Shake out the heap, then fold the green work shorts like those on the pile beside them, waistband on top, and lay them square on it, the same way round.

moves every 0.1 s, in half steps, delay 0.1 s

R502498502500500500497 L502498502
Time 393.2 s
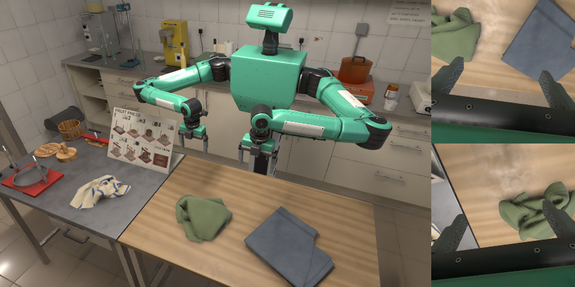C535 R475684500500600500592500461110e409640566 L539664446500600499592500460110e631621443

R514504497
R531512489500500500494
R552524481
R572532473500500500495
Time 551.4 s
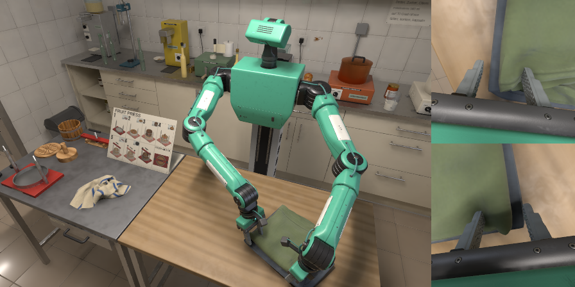C535 R541732416522596485425507435056e476654498 L571732380487596524574494567056e625660446

R496432500495502507500 L498434502493498507500
R496426504495500509508 L498426502493498507506
R491428509497494506500e488450499 L510426501494502503500
R482436520500484504508 L520436504496508498507
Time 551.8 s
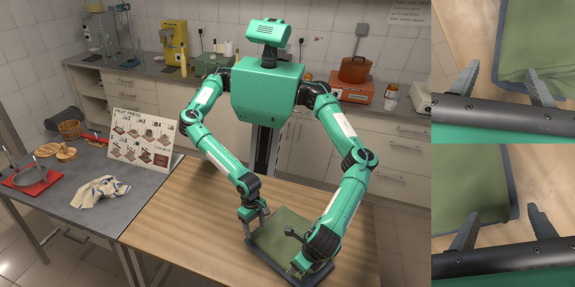C535 R541718416517597481424500435068e473645497 L571719380483597519574500568067e633656446

R467444533502480504500 L537442505496510498500
R456448546502478504508 L553446507496512498507
R447450557504478504500 L567446510496512498500
R442452564504480504508 L576452513498510496507
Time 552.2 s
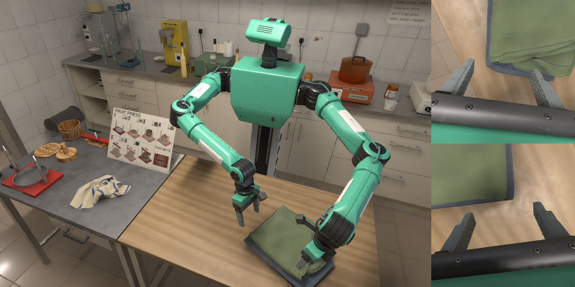C535 R533707423517597484434499425084e464636500 L580707380486598517579501562081e642650447

R438456568504480504500 L578456513498510496500
R436462570504478504507 L576460515496512496506
R438468570504478504500 L570468518496512496500
R442470568502480504500 L562472518498510496503
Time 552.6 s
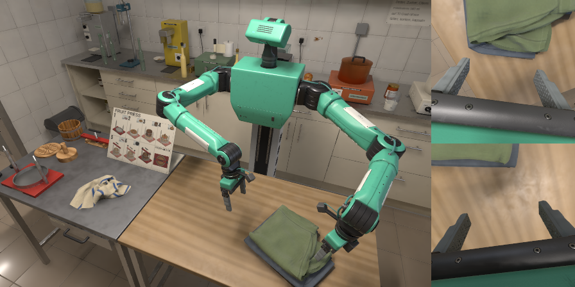C535 R519698439516598490449499414099e445628511 L598698383490598515584500554094e658645451

R446472565503480506500 L554476521498510498500
R446474565505478508504 L548478522496508498503
R450476565505478508500 L546478524496508498500
R450478567503478508500e460476542 L547478526496508498503
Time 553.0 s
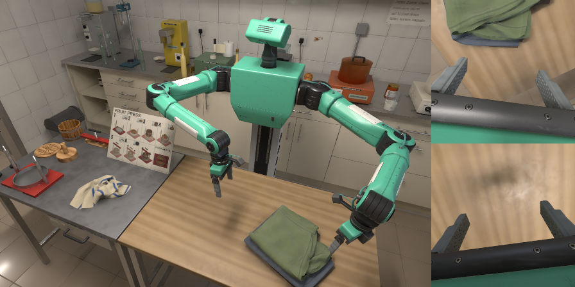C535 R508693452512599494463499407103e434624520 L609693387492599513587501549100e668643456

R450478567503480510500 L545480528498508498500
R450478569503480510504 L545484530498508496503
R450480571503480508500 L543486530496508496500
R449484573503478508500 L541486532496510498503
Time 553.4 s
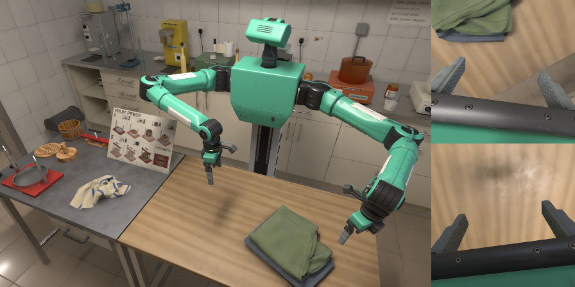C535 R497688466506600497477498403107e426619531 L619690393495599510590500544106e677641462

R449486573503478508500 L539488534496510498500
R452490571505480508500 L537492535498508498500
R463494558503484508500 L529494529498506498500
R474496541503490506500 L518496520
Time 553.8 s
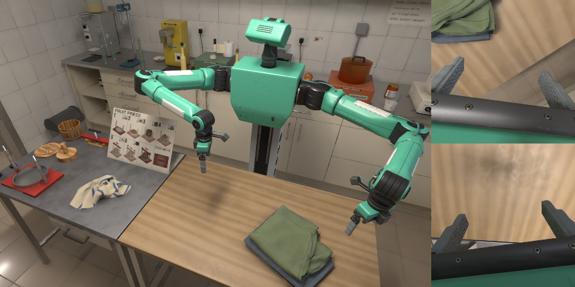C535 R489686479502600499490499400107e419618540 L626689399496600509592500538109e684640467

R486498521502494502500 L509498511
L500498504500502500500
R498500504500500500500 L498498502
hold
